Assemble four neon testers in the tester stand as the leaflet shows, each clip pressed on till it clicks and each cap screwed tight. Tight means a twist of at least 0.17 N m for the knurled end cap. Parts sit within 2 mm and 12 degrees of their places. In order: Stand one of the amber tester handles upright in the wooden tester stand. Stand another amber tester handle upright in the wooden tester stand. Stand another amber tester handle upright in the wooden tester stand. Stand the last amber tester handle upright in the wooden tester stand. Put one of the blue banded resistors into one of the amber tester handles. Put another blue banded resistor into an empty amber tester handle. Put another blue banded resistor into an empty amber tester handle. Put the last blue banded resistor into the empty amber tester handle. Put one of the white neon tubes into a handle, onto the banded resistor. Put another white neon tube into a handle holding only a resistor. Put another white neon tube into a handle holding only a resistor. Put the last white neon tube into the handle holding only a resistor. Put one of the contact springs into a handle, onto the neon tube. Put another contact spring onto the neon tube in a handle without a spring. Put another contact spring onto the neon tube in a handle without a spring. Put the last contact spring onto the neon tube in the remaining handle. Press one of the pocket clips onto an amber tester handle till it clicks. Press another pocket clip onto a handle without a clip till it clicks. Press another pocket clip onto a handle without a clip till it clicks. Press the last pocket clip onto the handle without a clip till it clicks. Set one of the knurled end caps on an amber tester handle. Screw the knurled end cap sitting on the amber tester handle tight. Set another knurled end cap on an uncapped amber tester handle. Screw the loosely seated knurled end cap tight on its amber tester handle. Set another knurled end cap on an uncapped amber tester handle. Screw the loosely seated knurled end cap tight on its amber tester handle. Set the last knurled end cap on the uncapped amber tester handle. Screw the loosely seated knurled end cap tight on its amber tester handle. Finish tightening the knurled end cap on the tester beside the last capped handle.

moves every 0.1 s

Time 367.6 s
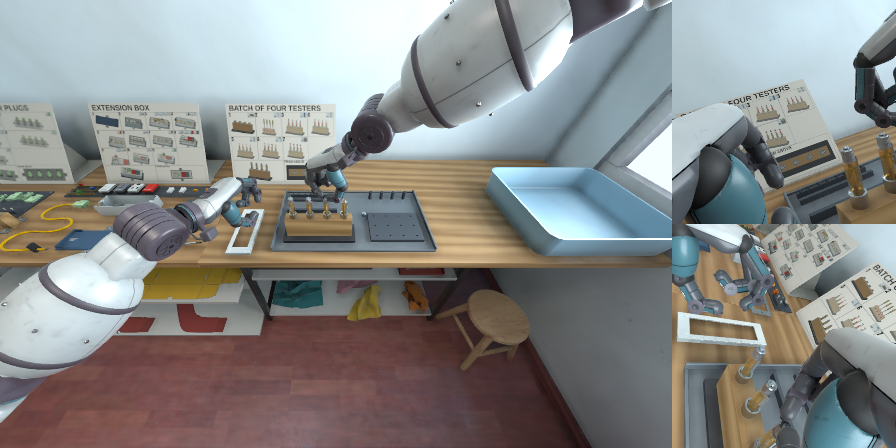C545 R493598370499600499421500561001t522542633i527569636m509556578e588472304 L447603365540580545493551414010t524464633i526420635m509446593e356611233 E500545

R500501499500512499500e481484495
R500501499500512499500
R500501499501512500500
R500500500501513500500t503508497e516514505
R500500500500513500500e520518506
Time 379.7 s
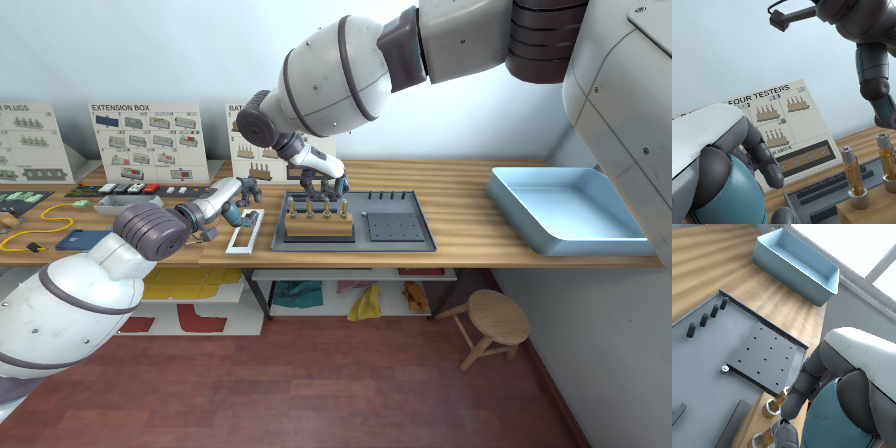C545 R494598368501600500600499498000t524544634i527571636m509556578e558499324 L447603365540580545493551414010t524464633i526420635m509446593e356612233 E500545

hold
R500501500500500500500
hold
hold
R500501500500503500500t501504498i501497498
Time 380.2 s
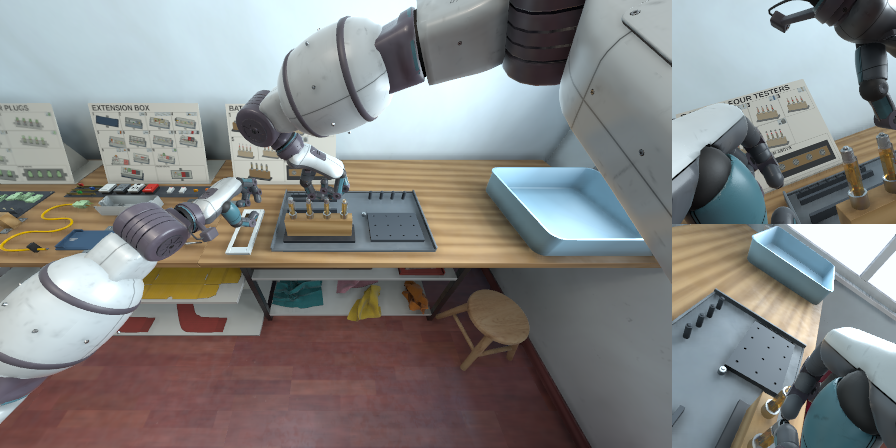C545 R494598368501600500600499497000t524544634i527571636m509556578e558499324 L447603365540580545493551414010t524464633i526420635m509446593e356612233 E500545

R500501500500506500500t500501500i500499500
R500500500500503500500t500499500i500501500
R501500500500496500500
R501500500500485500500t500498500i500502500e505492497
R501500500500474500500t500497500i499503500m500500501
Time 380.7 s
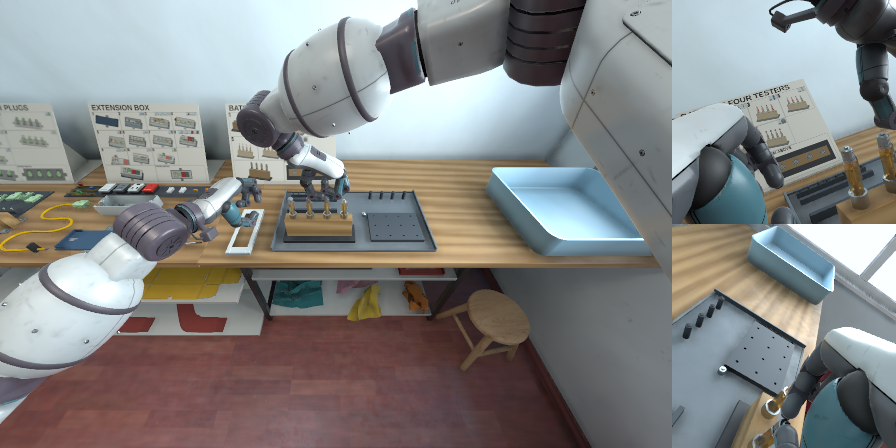C545 R494598368501600500600499497001t524543634i527572636m509556578e558498323 L447603365540580545493551414010t524464633i526420635m509446593e356612233 E500545

R501499500500462500500t500497500i499504500m500499505
R502500501500453500500t500499500m500498509e537496495
R501500502500446500500m500498509
R502500502500443501500m500500507
R501499501500441501500m499500505e556493485
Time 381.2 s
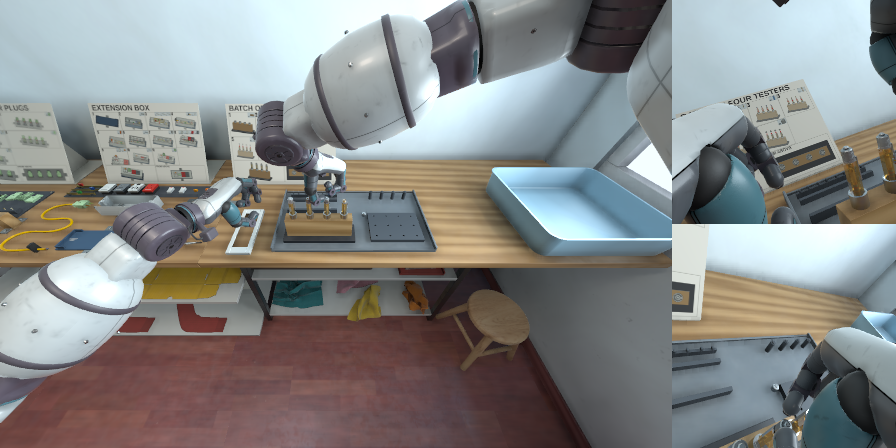C545 R494598369502600500575499566005t524540634i526576636m509554588e575495320 L447603365540580545493551414010t524464633i526420635m509446593e356611233 E500545

R500499501500441501500
R499500501500441501500m500500502e560504482
R500500501500443502500e559506480
R500499501500449502500
R500499501500456503500e537506485
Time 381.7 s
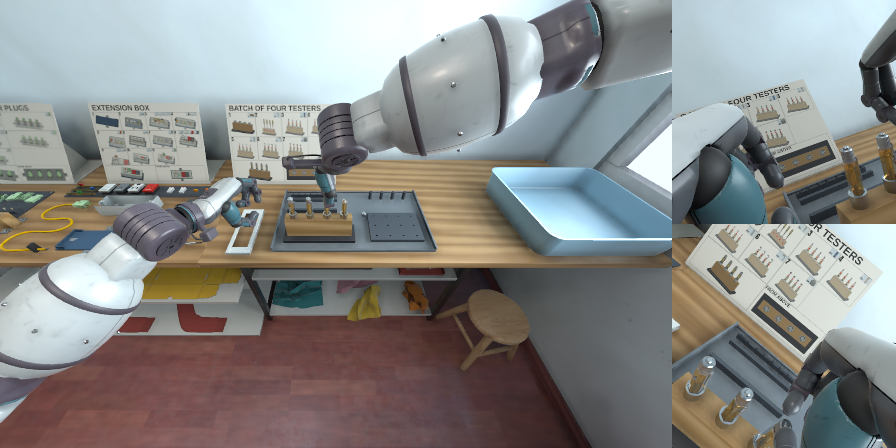C545 R494598369502600500484501599005t524540634i526576636m509554592e601496312 L447603365540580545493551414010t524464633i526420635m509446593e356612233 E500545

R499500501499460502500
R499500501499466502500
R499500502499471502500
R500500502499474502500
R500500502500474502500e514524501
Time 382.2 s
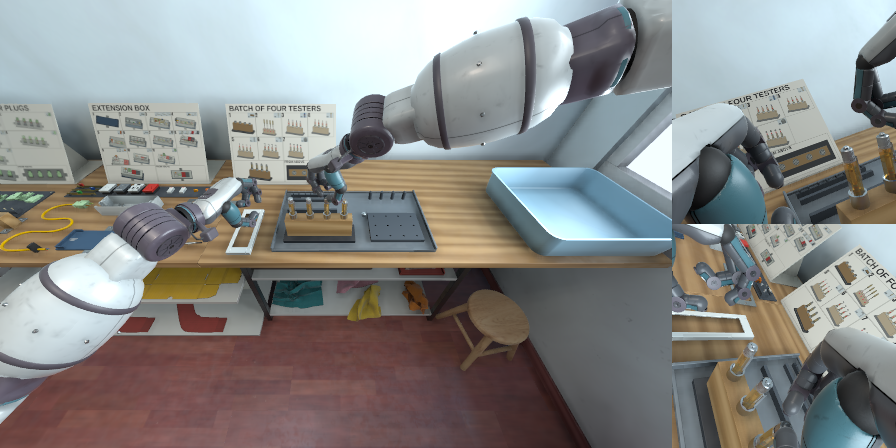C545 R493598370501600500429501571005t524540634i526576636m509554592e609498309 L447603365540580545493551414010t524464633i526420635m509446593e356612233 E500545

R499500501500473501500e521543503
R500500501499473501500e520559506
R500500501499472501500e515563507
R500501501499472501500
R500501500499469500500
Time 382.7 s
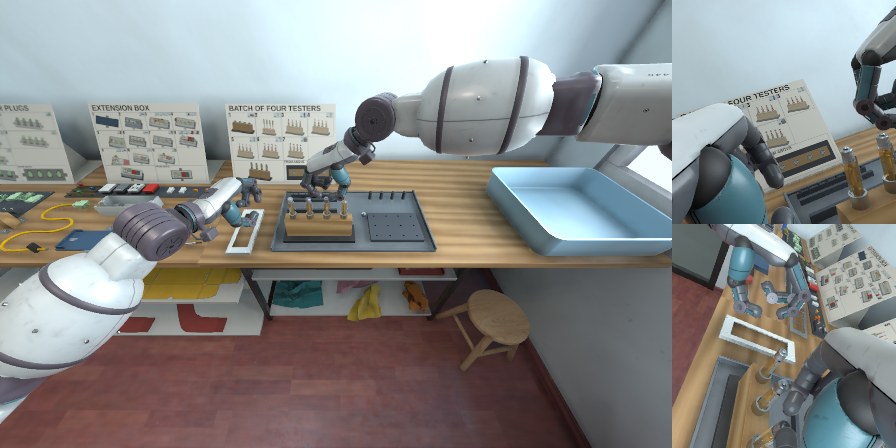C545 R493598370500600500405500530005t524540634i526576636m509554592e616522311 L447603365540580545493551414010t524464633i526420635m509446593e356611233 E500545

R499501500499464500500
R498500499499460500500
R498501500498455500500e465525520
R498501499498449499500
R497500499499445499500e446513524
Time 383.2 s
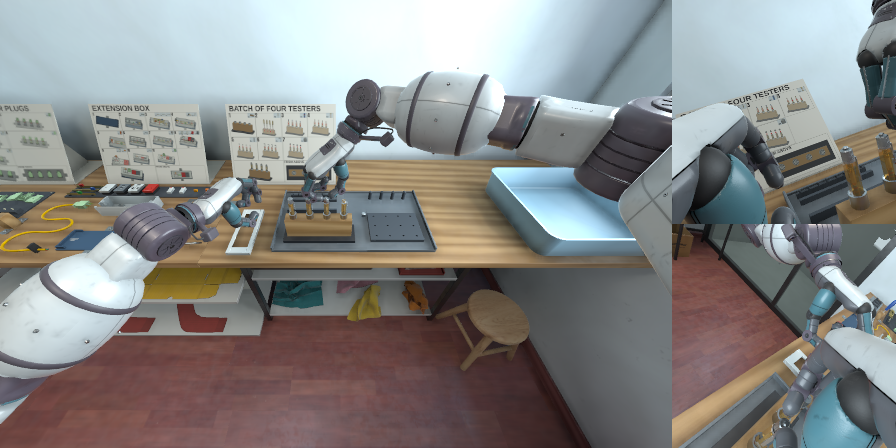C545 R492598370499600500407499463005t524540634i526576636m509554592e603537319 L447603365539580545493551414010t524464633i526420635m509446593e356612233 E500545

R498500498499443498500
R498500498499441498500e436494521
R499500498499441498500e436487518
R499498498500444498500
R499499497500450497500e455486508
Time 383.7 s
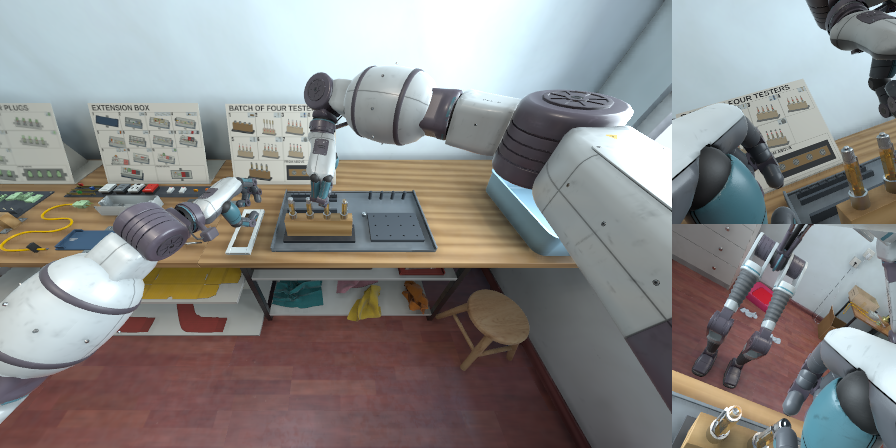C545 R492598369498600500491499400005t524540634i526576636m509554592e577536328 L447603365539580545493551414010t524464633i526420635m509446593e356612233 E500545

R500500498500459497500e464476505
R500499499500469497500e472468502
R501499500500479498500e482474500
R501499500500488498500
R501500500500494499500
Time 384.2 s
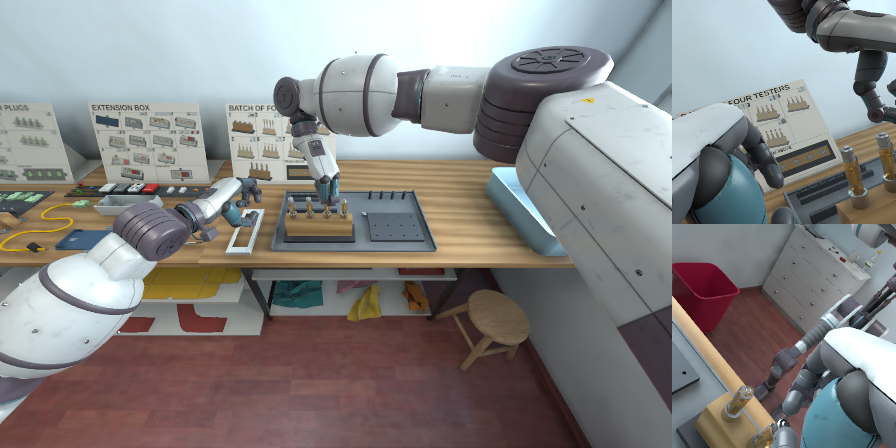C545 R493598368501600499539499408005t524540634i526576636m509554592e565526329 L447603365540580545493551414010t524464633i526420635m509446593e356612233 E500545

hold
hold
hold
hold
Rt500504500i501496500
R500501500t500505500i501494500
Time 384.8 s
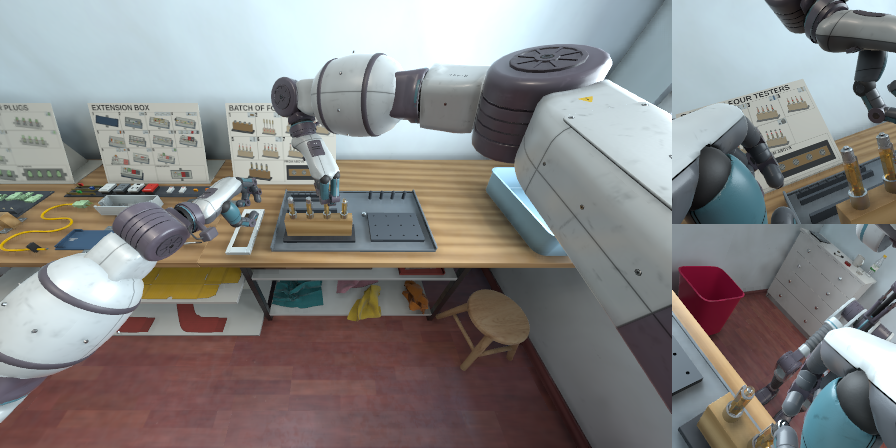C545 R492598368501600499541499409003t524541634i526576636m509554592e565526329 L447603365540580545493551414010t524464633i526420635m509446593e356611233 E500545

hold
Rt500504500i500494500
Rt500500499i500498499
Rt501503497i501496497m500500498
Rt501506496i501494496m500499496
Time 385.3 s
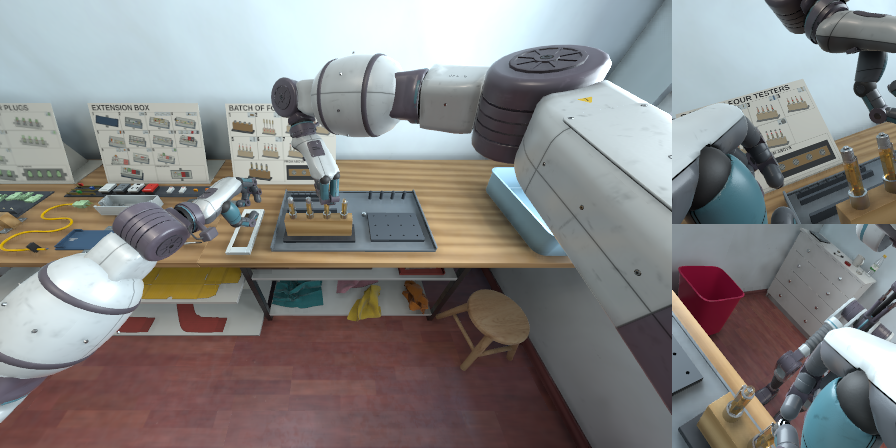C545 R492598368501600499541499409000t524543634i527571636m509554591e565526329 L447603365540580545493551414010t524464633i526420635m509446593e356611233 E500545

Rt501507496
R500499500500504500500t501508496i501493496m500500496
R500499500500512500500m500500496
R500500501500523500500i501493497m500500496e511502499
R500500501500535500500m500500496
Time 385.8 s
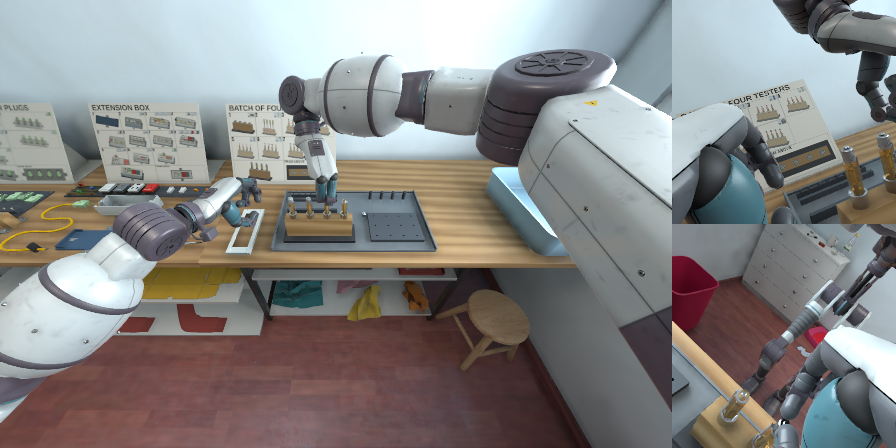C545 R492598368501600499526499403000t524543634i527571636m509554585e567527329 L447603365540580545493551414010t524464633i526420635m509446593e356612233 E500545

R500500502500545500500e532504495
R500501502500553501500m500500496e546503491
R500500502501558501500e554498488
R501500502501560502500e562496483
R502499502500561502500m500502498e563491479
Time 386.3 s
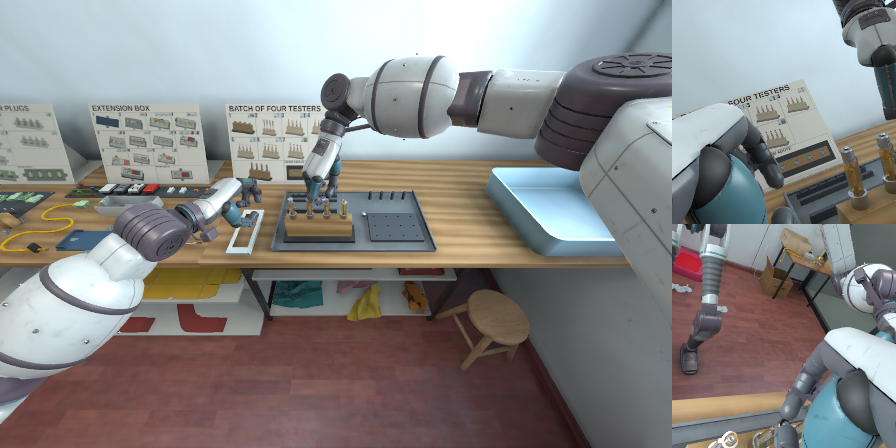C545 R492599369503600500440501420000t524543634i527571636m509554580e587527325 L447603365540580545493551414010t524464633i526420635m509446593e356612233 E500545

R502499501500561503500e560484476
R501499501501557503500
R501499500501551502500e539469476
R501499500501546502500e525458478
R500499500501539502500
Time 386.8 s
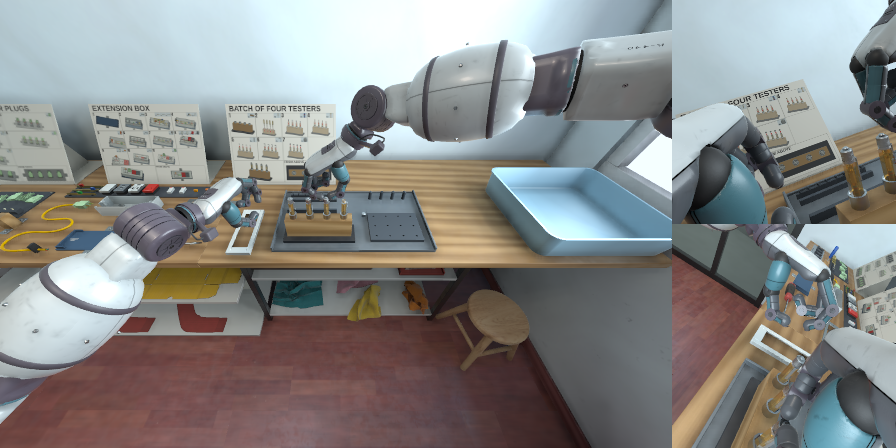C545 R493598370501600498400501510000t524543634i527571636m509556579e608512314 L447603365540580545493551414010t524464633i526420635m509446593e356612233 E500545

R500500499502533502500e497448485
R500500499501530501500
R499500498501529500500e462426486
R499500498501524500500e449427486
R500500498501518500500
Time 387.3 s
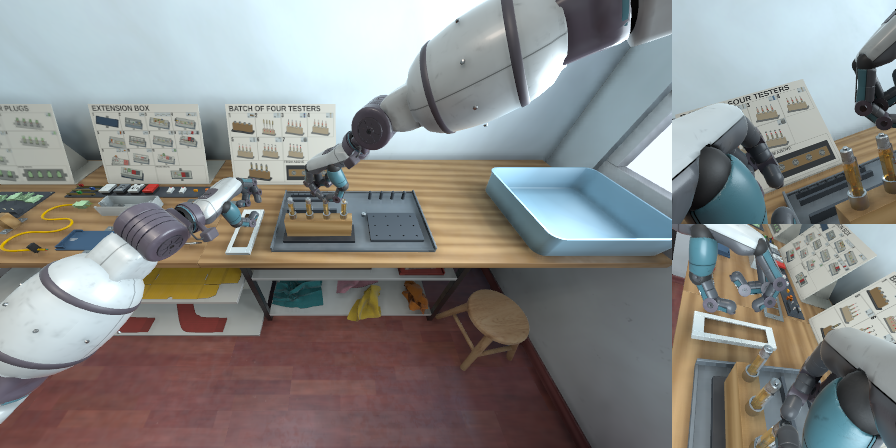C545 R493598370499600499417500555000t523543634i527570636m509556579e597482307 L447603365540580545493551414010t524464633i526420635m509446593e356612233 E500545

R500500499501514500500e456455488
R500500499501512499500e466469491
R500500499500512499500e479481494
R500500499500512499500e488490497
R500500499500512499500
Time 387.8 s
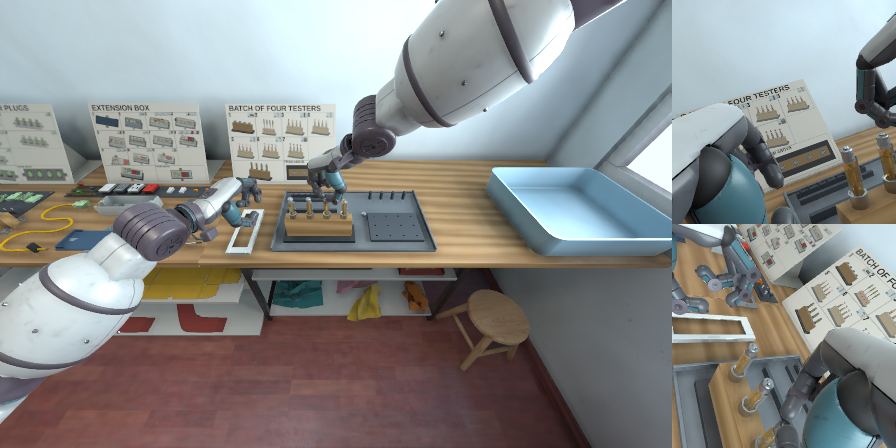C545 R494598370500600499431501572000t523543634i527570636m509556579e584469303 L447603365540580545493551414010t524464633i526420635m509446593e356612233 E500545

R500500500501512500500
R500500500501512500500e517515505
R500500500501514500500e520519506
R500500500500523499500e517523509
R500500499500533499500
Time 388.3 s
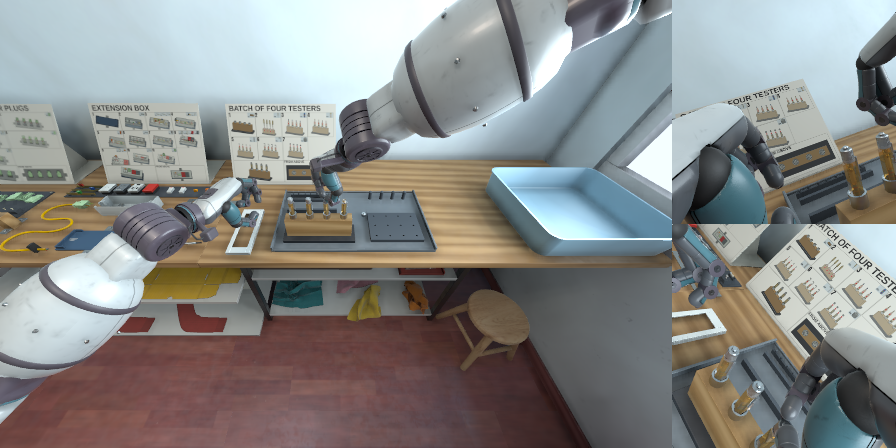C545 R494598370500600499450501587000t523543634i527570636m509556579e591476306 L446603365540580545493551414010t524464633i526420635m509446593e355612233 E500545

R500500499501540500500e484507510
R500500498501548499500e463496510
R499500498500555499500e447494512
R499500498500556498500
R499500498501554498500e457517519
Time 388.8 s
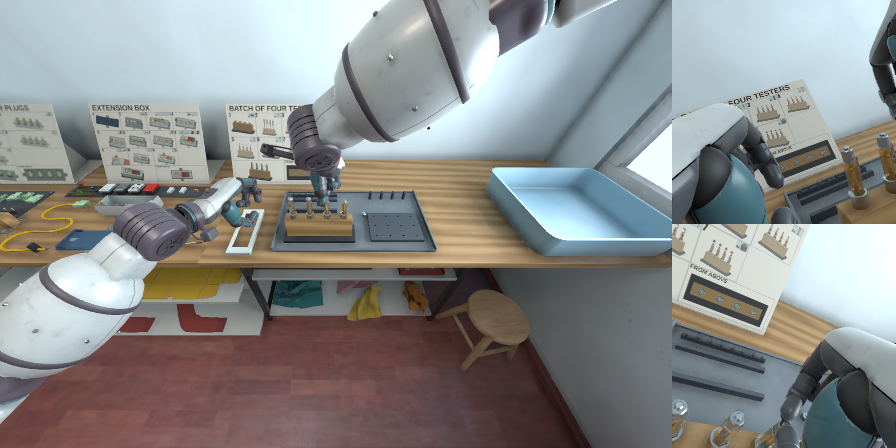C545 R494598369499600500541500591000t523543634i527570636m509556579e576477311 L447603365540580545493551414010t524464633i526420635m509446593e356612233 E500545

R500500498500554498500e470534524
R500501498499554498500
R499501498499553498500e470537521
R497501498499549498500
R498501498499541498500
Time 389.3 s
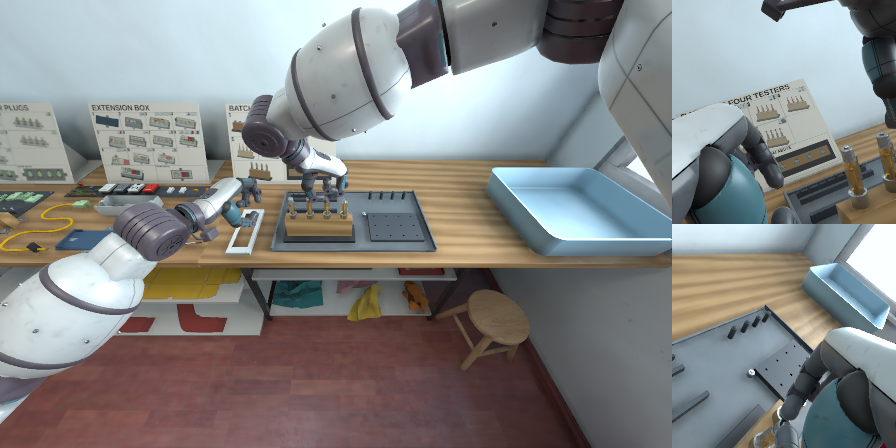C545 R494598368500600501595500532000t524543634i527570636m509556579e563494321 L447603365539580545493551414010t524464633i526420635m509446593e356612233 E500545

R499500499499531498500
R500501499500521499500
R500501500500513499500
R500501500499507500500
R500500500
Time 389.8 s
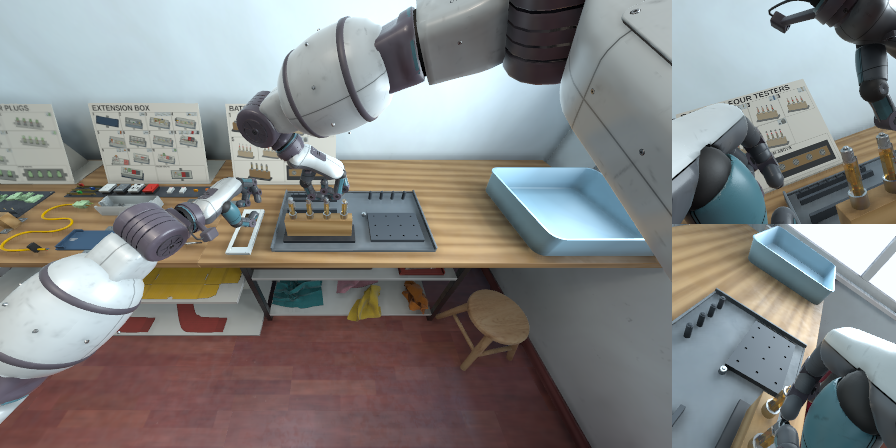C545 R494598368501600500600499497000t524543634i527570636m509556579e558499324 L447603365540580545493551414010t524464633i526420635m509446593e356612233 E500545

R500500500500500500500
hold
hold
R500500500500503500500t502507497i501495498
R500500500500506500500t500502499i500498499
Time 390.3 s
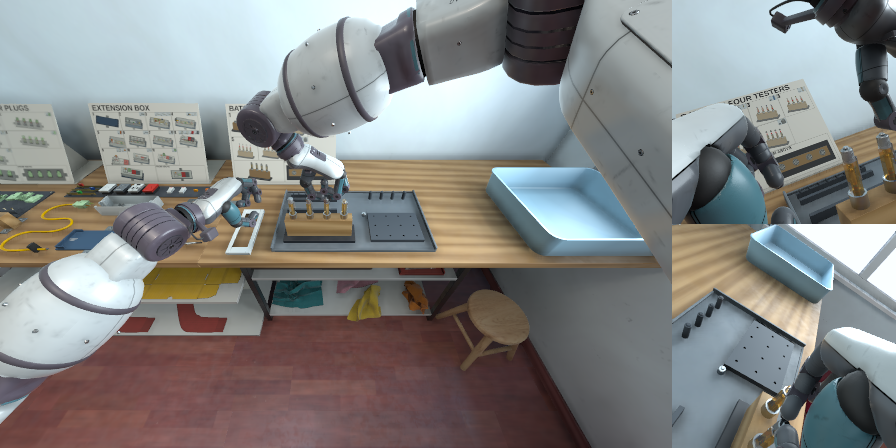C545 R494598368501600500600499496000t524543634i527570636m509556579e558499324 L447603365540580545493551414010t524464633i526420635m509446593e356612233 E500545

R500500501500503500500t500499500i500501500
R500500501500496500500
R500500500500485500500t500498500i500502500
R501500500500475500500t500497500i499504500m500499504
R501500500500462500500i499505500m500500507e519487494
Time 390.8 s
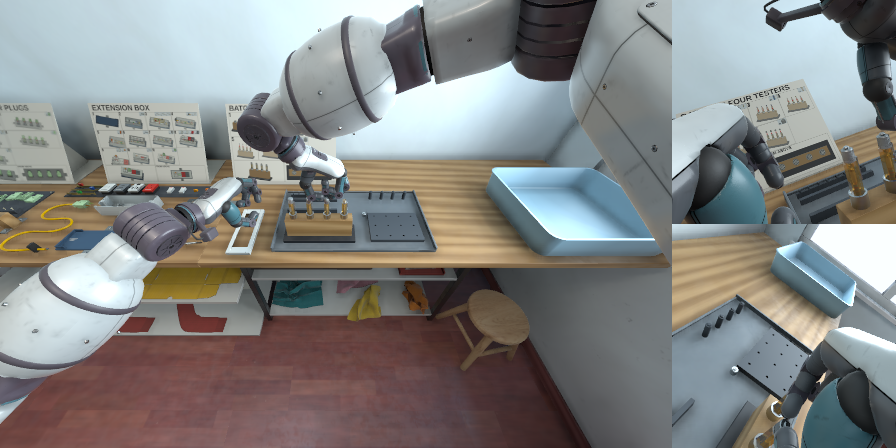C545 R494598369501600500598499517004t524540634i527574636m509555581e560498323 L447603365540580545493551414010t524464633i526420635m509446593e356612233 E500545

R502500501500453500500t500499500m500500507e536496495
R501499501500446500500m500500507
R502500501500443501500m500499506
R501499501500441501500m500499505e556493485
R501500501500441501500m500500503e559497483
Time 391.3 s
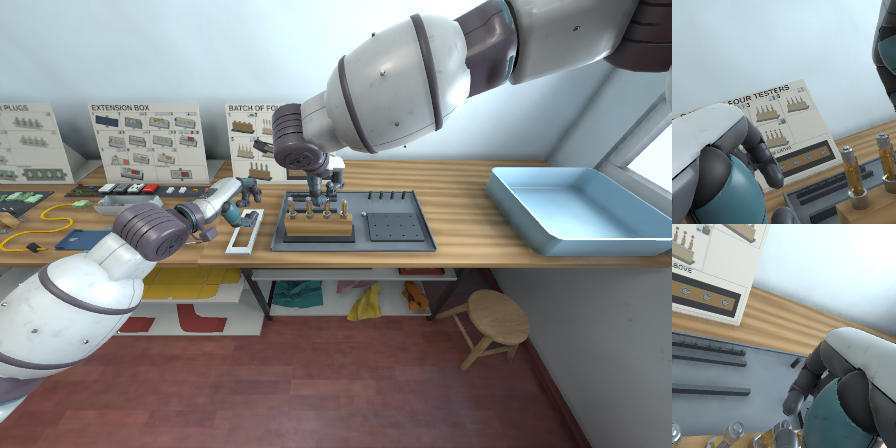C545 R494598369502600499542500591005t524540634i526577636m509554591e581495319 L447603365540580545493551414010t524464633i526420635m509446593e356611233 E500545

R500500501500441501500i500500499e560501481
R500500501500442502500e559506480
R500500501500449502500
R500499501500456503500e538508485
R499500501499461502500
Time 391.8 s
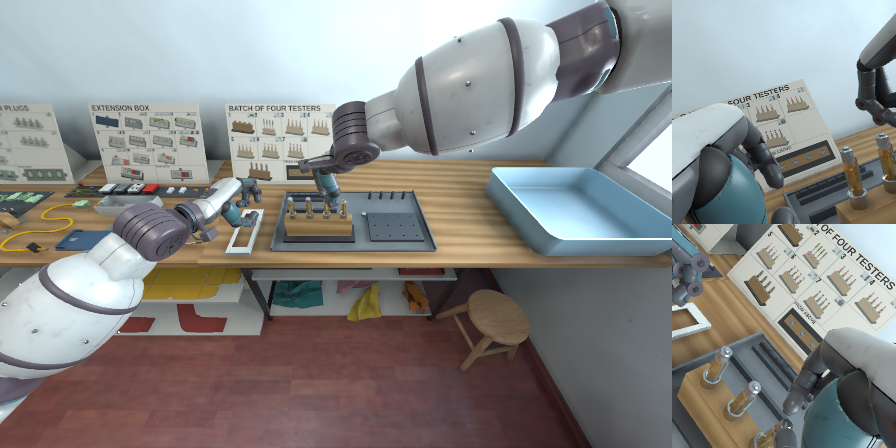C545 R494599369502600500455501589005t524540634i526577635m509555592e604496311 L446603365540580545493551414010t524464633i526420635m509446593e355611233 E500545

R500499501499466502500m500500501
R500500501499471502500e511502495
R500500501499474502500
R499500502500474502500e514523501
R499500501500474501500e521546504
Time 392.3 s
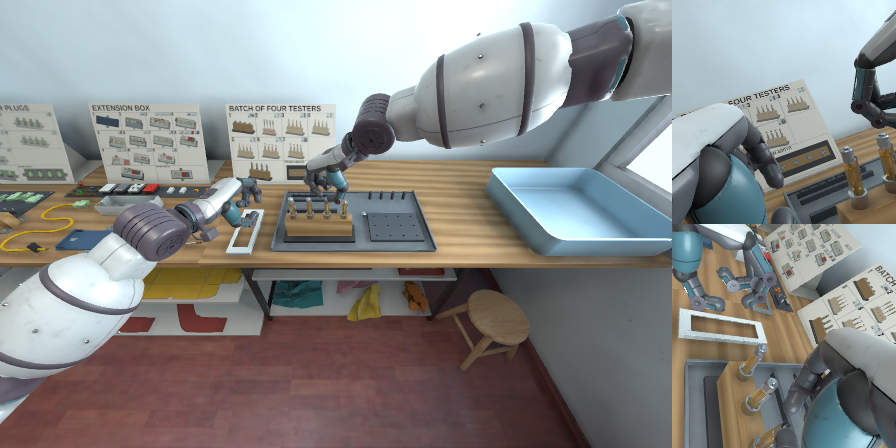C545 R493598370501600500420500560005t524540634i526577635m509555593e610500309 L447603365540580545493551414010t524464633i526420635m509446593e356612233 E500545

R501501501499473501500e523561505
R501501501499472501500e516565507
R500501501499471501500
R499501500499469500500
R498500500499464500500
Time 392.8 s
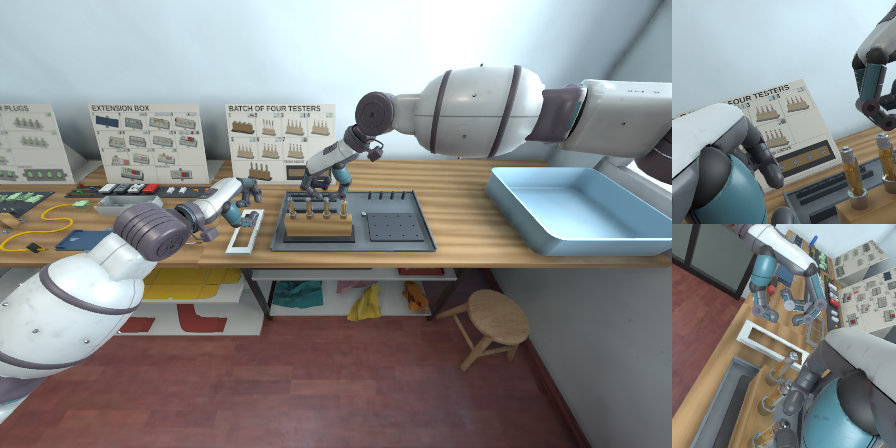C545 R493598370500600501400500508005t524540634i526577635m509555593e615526312 L447603365539580545493551414010t524464633i526420635m509446593e356612233 E500545

R498501500498460500500
R499501500498455499500e465525520
R498501499499450499500
R497500499499445499500e445510524
R498500498499443499500
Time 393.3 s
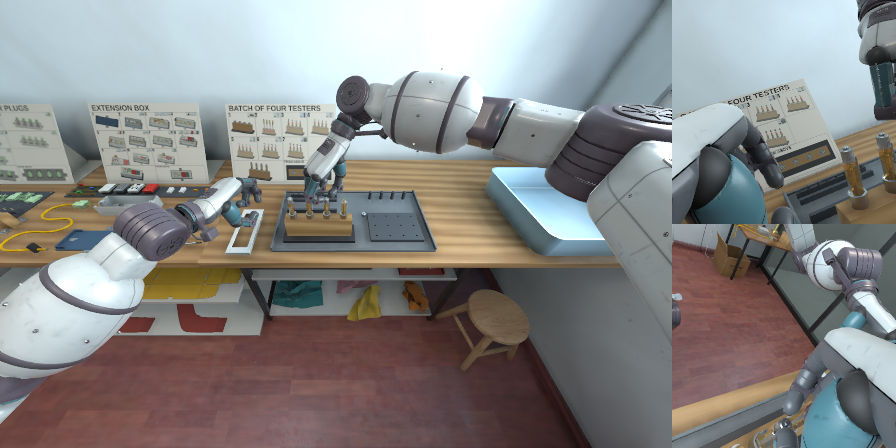C545 R492598369499600500429499430005t524540634i526577635m509555593e599539321 L447603365539580545493551414010t524464633i526420635m509446593e356612233 E500545

R498500498499441498500e436492521
R499501498499441497500e437487517
R499499499500444497500
R499499498500450497500e453485509
R500500498500459497500e464475505
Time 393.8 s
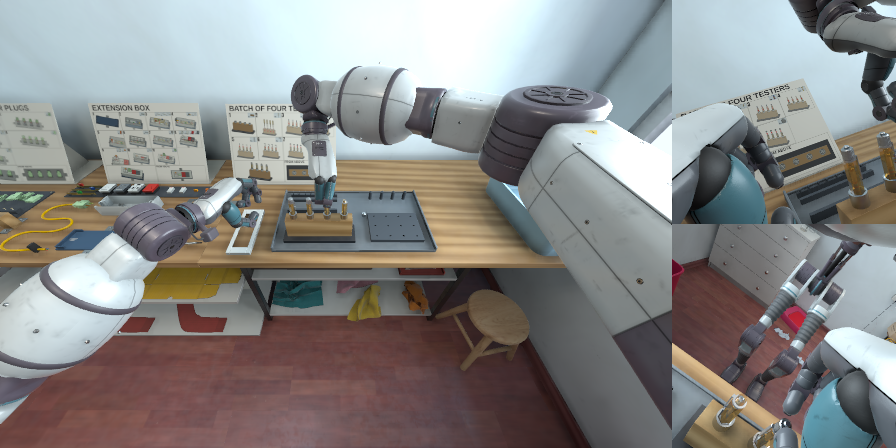C545 R492598368499600499515499401005t524540634i526577635m509555593e573535329 L447603365539580545493551414010t524464633i526420635m509446593e356612233 E500545

R500498499500470497500e473470502
R501499499500480498500e483475500
R501499500501488498500
R501500500501494499500
R500500500500497499500
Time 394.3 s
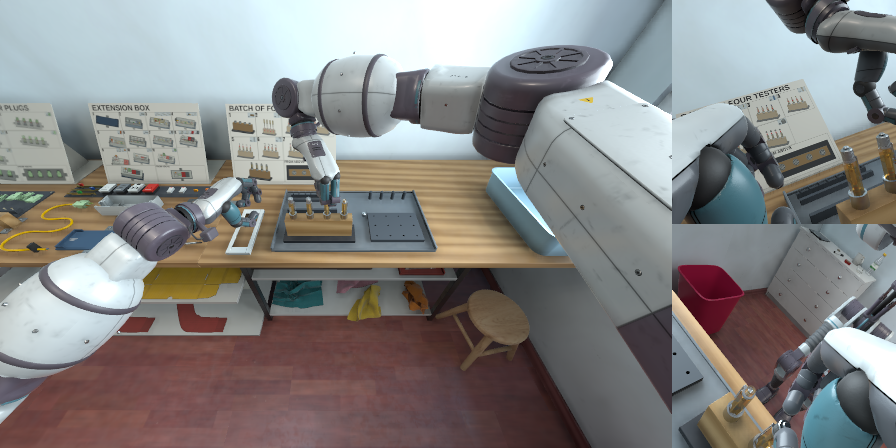C545 R493598368501600500541499409005t524540634i526577635m509555593e565526329 L447603365540580545493551414010t524464633i526420635m509446593e356612233 E500545

hold
hold
hold
Rt500504499i500497500
Rt501505499i501495500
hold
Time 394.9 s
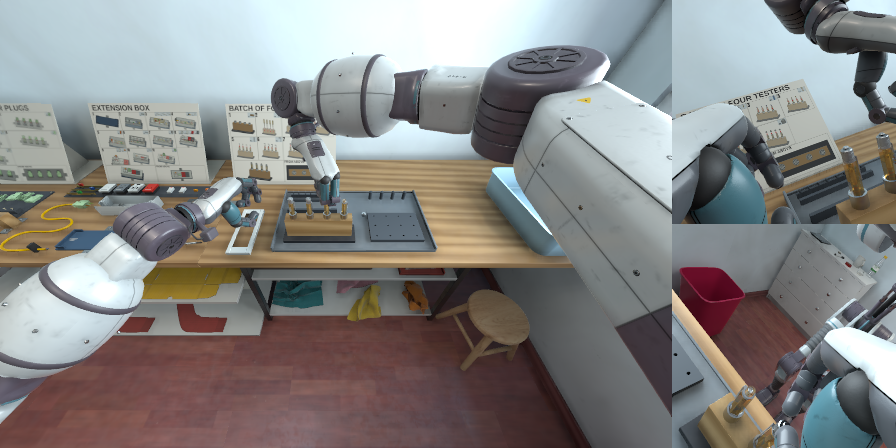C545 R493598368501600499542499409001t524543633i527574635m509555593e564526329 L447603365540580545493551414010t524464633i526420635m509446593e356612233 E500545

Rt500503500i500495500
Rt500498500i499500500
Rt501508495i502491495m500500498
Rt503519489i504482488m500499496
Rt504528483i506474482
